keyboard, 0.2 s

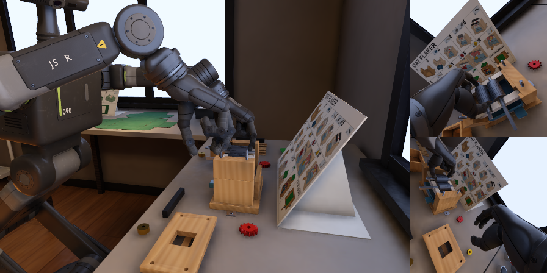R -5 157 473, 0 100 0, 95 0 30, 26, tips 15 26 125, 24 67 125, 6 67 125, -10 40 66, -21 39 59. L 91 237 725, 1 100 0, -97 1 25, 28, tips 15 -18 124, 14 -77 125, 7 -45 62, -10 -43 56, -22 -42 51. Base. Camera 377, -1 28 96, 100 2 0

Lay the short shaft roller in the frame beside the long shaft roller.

L> f6 x15
